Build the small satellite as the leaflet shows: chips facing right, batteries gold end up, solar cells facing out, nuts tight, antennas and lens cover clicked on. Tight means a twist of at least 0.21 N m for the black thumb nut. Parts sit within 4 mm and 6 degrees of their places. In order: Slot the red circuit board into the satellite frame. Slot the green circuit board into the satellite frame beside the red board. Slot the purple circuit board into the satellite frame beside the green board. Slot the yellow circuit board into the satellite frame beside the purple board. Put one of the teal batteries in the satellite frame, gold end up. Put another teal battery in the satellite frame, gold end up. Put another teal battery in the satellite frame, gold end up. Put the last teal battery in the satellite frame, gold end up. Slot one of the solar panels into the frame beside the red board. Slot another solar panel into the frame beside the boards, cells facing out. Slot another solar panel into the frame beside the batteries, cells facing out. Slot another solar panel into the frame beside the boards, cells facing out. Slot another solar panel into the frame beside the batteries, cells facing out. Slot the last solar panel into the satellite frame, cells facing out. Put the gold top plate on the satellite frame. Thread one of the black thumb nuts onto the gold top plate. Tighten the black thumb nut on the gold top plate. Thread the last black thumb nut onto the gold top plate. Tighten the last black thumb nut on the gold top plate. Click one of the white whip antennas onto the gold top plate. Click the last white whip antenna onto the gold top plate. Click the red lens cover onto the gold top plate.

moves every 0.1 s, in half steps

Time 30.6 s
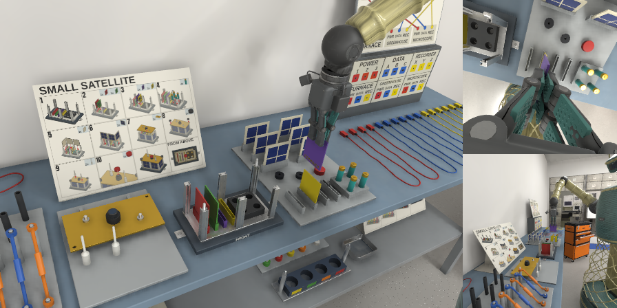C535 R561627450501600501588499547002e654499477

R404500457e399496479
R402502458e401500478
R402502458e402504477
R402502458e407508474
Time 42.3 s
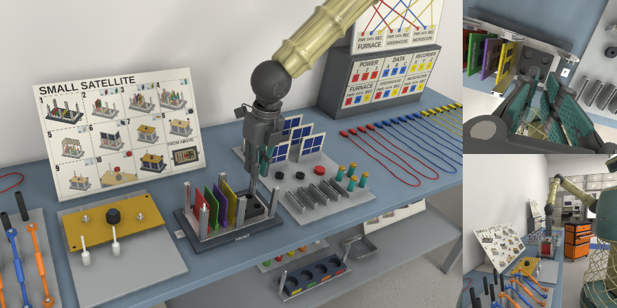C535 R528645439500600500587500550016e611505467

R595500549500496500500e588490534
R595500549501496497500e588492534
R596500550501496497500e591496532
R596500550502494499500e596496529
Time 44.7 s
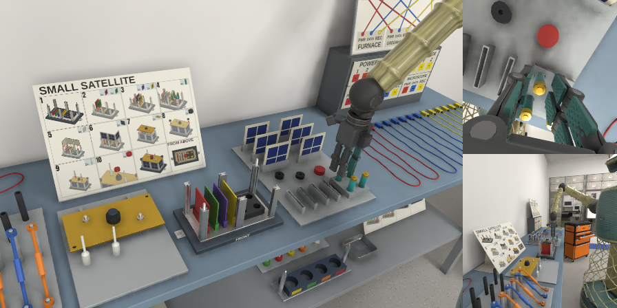C535 R594664472500600500581500559030e671515488

R502500499500500500470
hold
R499500498
hold
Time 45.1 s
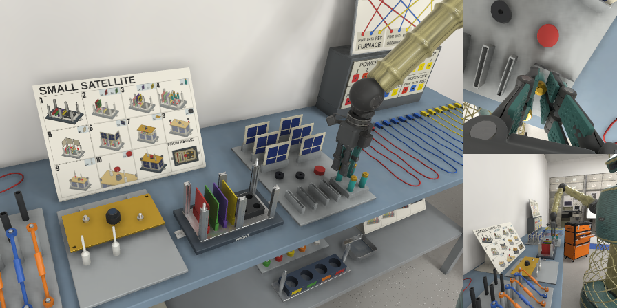C535 R594664472500600500581500559014e671515488

R499494498
R500478500
R500458500e526480486
R499440498e538476481
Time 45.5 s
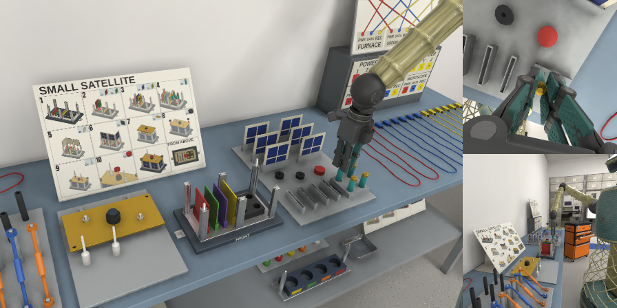C535 R594660472500600500581500559013e674513487

R498430497e540472477
R482420490e526468474
R459420481e499466477
R430446468501498497500e448472486
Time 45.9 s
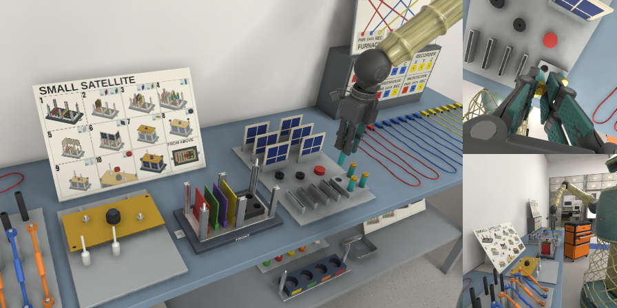C535 R590643470500600500581500559013e679506481

R408476459499496498500e406480493
R398494456500496500500e390488494
R398498456499496503500e391494493
R402500453499496503500e394498489
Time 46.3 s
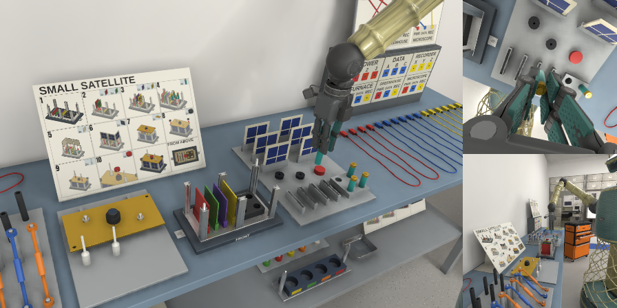C535 R569640461501600501579499561013e656502479

R402500453499496503500e396502485
R397502454498496501500e399506483
R397500454498496501500e403508481
R400500454499496503500e408510478
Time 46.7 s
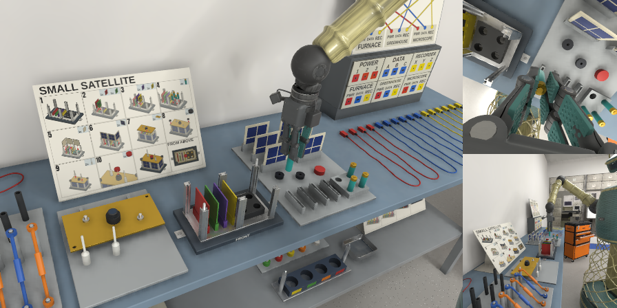C535 R547640451502600500577499563013e633503475

R400500454499496503500e408512475
R400504454499496503500e410516474
R402510458499496503500e413522475
R416532465e417532477
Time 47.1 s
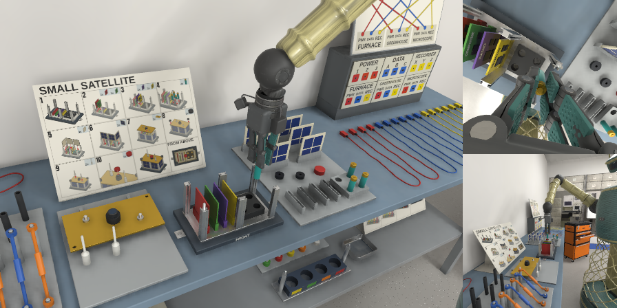C535 R525640442501600500575499566013e613506469

R435554472499498503500e422538481
R463562483e441536490
R486554492e463528498
R497532499
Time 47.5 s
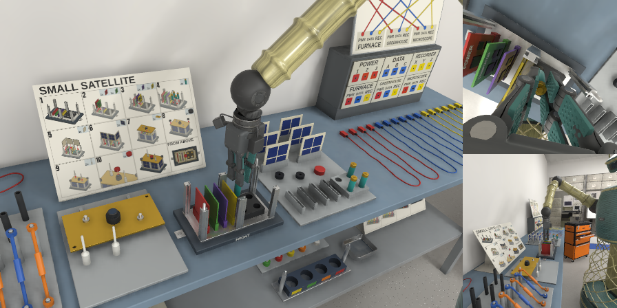C535 R516652438500600500575500567013e600513467

hold
hold
hold
R500510500501500497500
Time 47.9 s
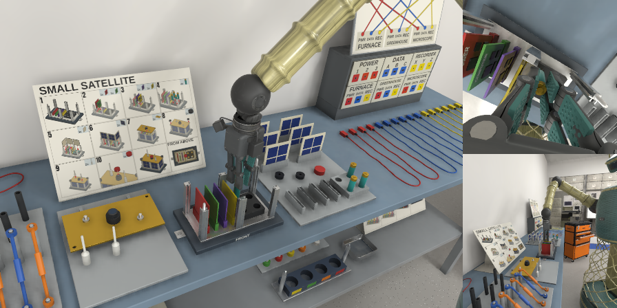C535 R516654438500600500575500567013e599514467

R499520498501500494500
R499524498
R499522498
R502522499
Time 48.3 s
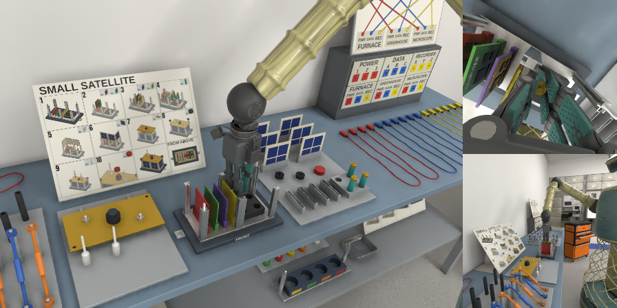C535 R516659437502600500575498567013e595516466

R500522500e490516504
R500516500
hold
hold
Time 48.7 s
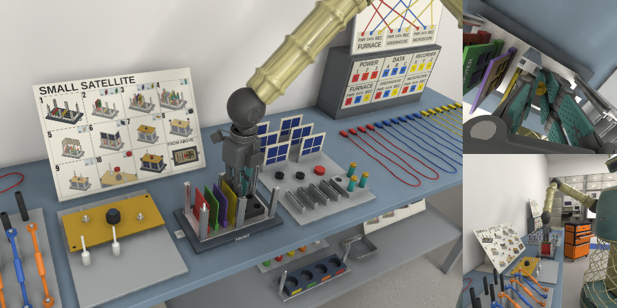C535 R516661438502600500575499567013e594518466

R500502500500500500510
R500502500500500500505
hold
hold
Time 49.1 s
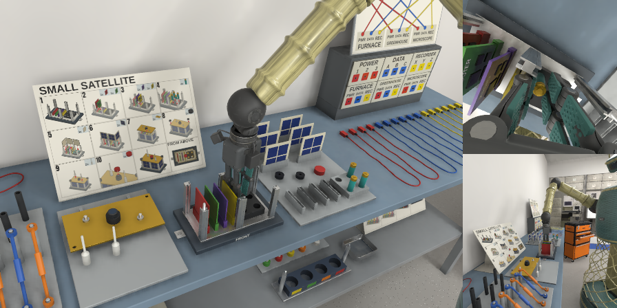C535 R516662438502600500575499567018e594519466

R500484500
R500458500
R502436499e531468500
R506426498e539466501
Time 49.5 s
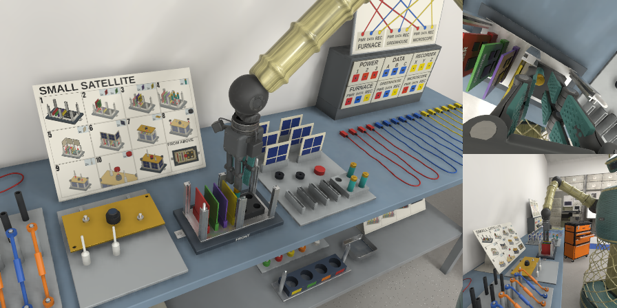C535 R516654438501600500575499567018e598514466

R525428506e551462506
R555440515500504500500e570458513
R579458523500508500500e580462518
R594482528499508498500e581470520
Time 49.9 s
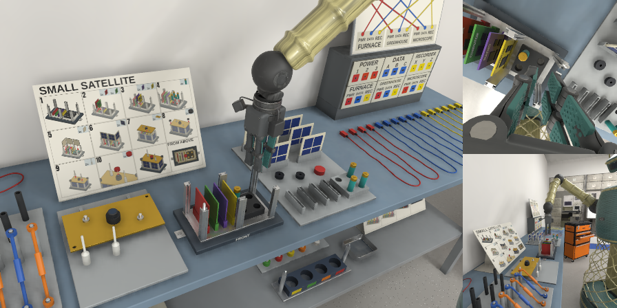C535 R529640441501600500577499564018e613505469

R599496529499508498511e581478520
R600502527500508500500e584480520
R601500528502508499500e584482517
R601500528502508499500e586486516
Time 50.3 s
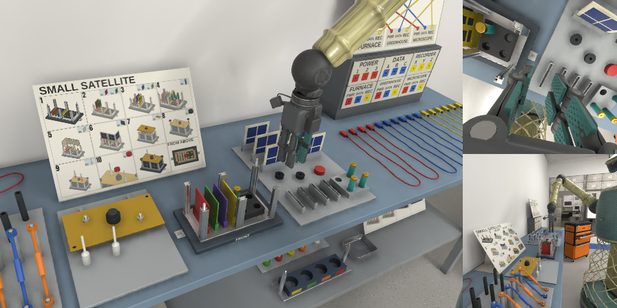C535 R551640448500600500581499559029e632500473

R598500528499508498500
R599500529499510498500
R601500528502510499500e595492508
R600500527502508499500
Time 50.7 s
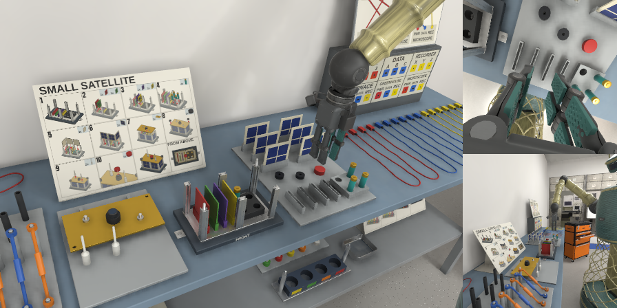C535 R573640454500600500585500553029e654498476

R598504528499508498500
R596510529499508498500e593504505
R590524526502508499500e577510506
R578540522502506499500e549514507
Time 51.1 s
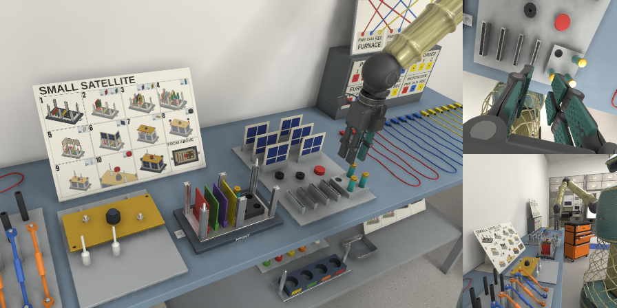C535 R594644459499600499588501548029e675500477

R556552517501504497500e516518511
R531556511501504497500e485520517
R513544506e474514514
R503520501e484506505
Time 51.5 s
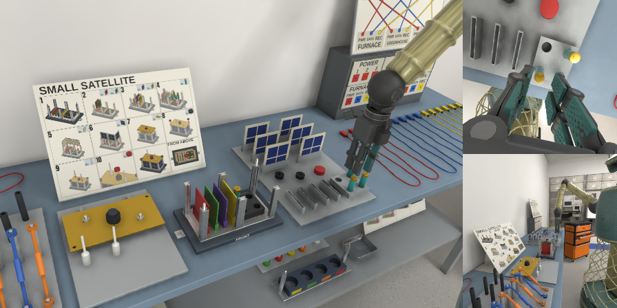C535 R600654461500600499589500546029e675504480

Re494500499
hold
R500498500
R500512500
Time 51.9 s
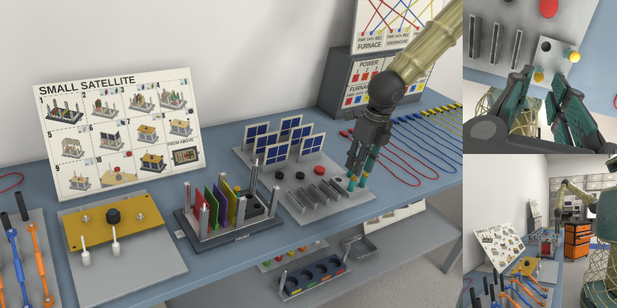C535 R600655461500600500589500546029e675504480

R499532498
R496542498e464520518
R497540499e470524519
R499528498501498502500e478516514
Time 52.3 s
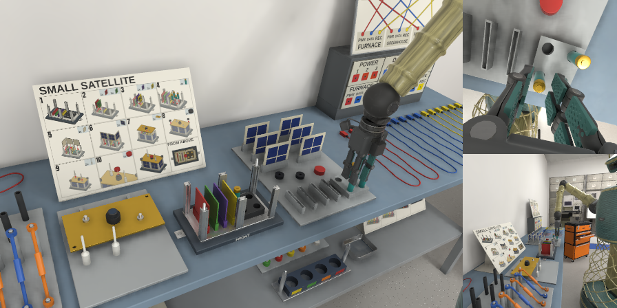C535 R600663461500600500588500547029e668508483

R501512497e490508506
Re500502500
hold
R500498500500502500470
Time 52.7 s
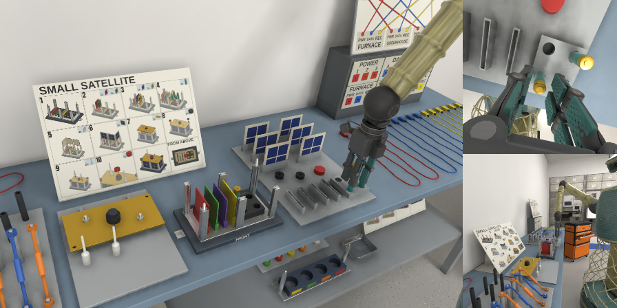C535 R600664461500600500588500547029e667509484

hold
R499500498
R499500498
hold
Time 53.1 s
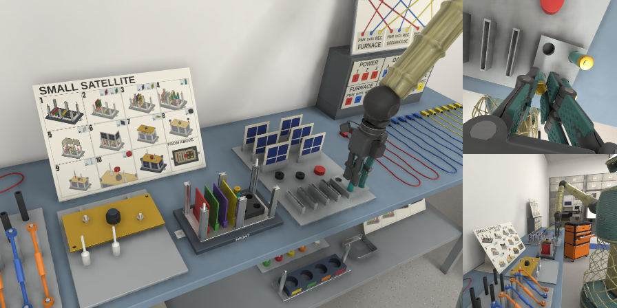C535 R600664461500600500589500547014e666508484

hold
R500488500
R500470500
R499450498e535474480
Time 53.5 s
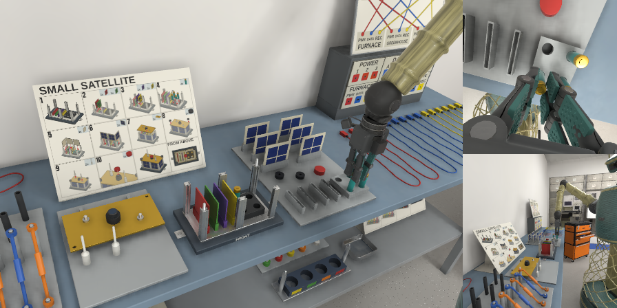C535 R600659461500600500589500547014e669506483

R501440497e544472477
R499426498e554468470
R497410499e566466463
R483406492e547466463
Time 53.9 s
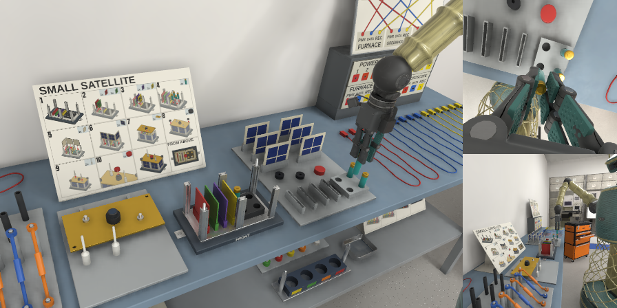C535 R599642461499600500589501547014e681499476

R457418480502502499500e505468471
R430444471501506497500e453472482
R411474464499508498500e411478490
R404494461498508501500e390484494
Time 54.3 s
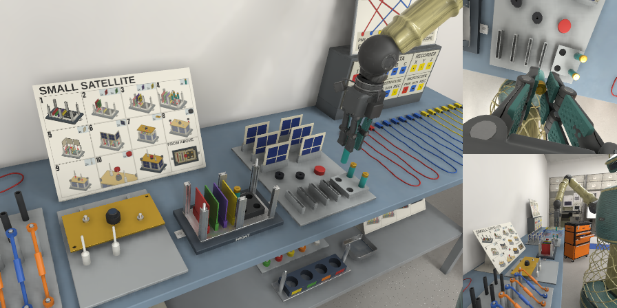C535 R583632454501600501591499542014e673493471

R402500461498508501500e388488491
R400502459499510503500e390494487
R399502457499510503500e395498484
R402500458498508501500e400498481
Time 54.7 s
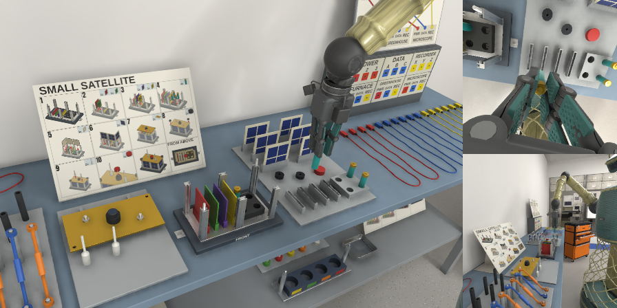C535 R562632446501600501593499536014e648490468

R402500458498508501500e402502479
R400502459499508503500e405506477
R400502459499508503500e410508474
R402502458498510501500e411512471
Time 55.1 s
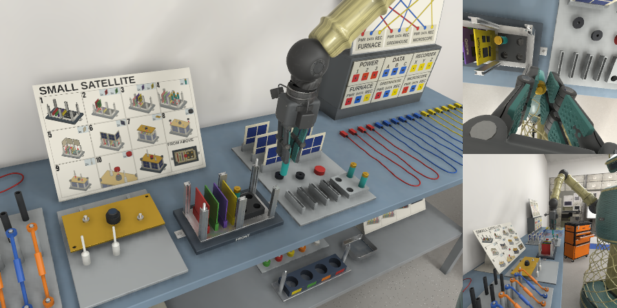C535 R541632437501600500595499530014e627491462

R403502460498510501500e412514470
R410518462499508503500e414522472
R423542468499506503500e414532476
R446564478499504503500e421538484
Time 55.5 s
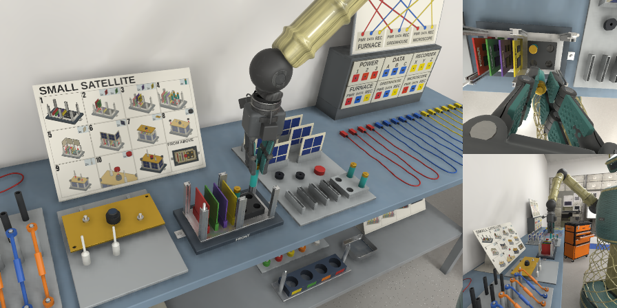C535 R523638430501600500597499525014e607496456

R473580487e433540491
R491578494e447538495
R499562498e460530497
R500538500500500500500e475518497
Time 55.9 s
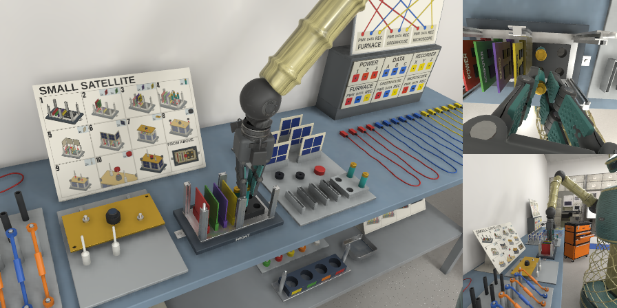C535 R520653429500600500597500524014e596503455

R500516500e489508498
Re497502499
hold
hold
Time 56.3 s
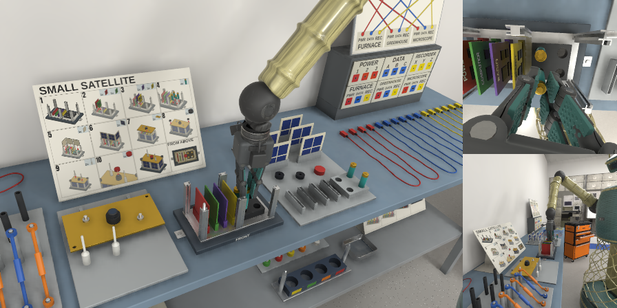C535 R520653429500600500597500524014e594504455

R499510498502500499500
R499518498501502497500
R499522498501502497500
R499522498
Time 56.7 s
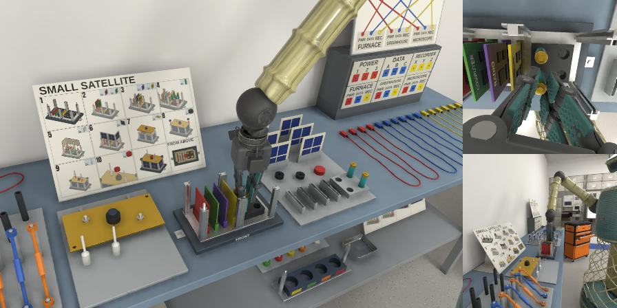C535 R520657429502600500597498523014e591506454

R502524499e488514500
R502522499e489514502
R500514500e494508502
Re498504501
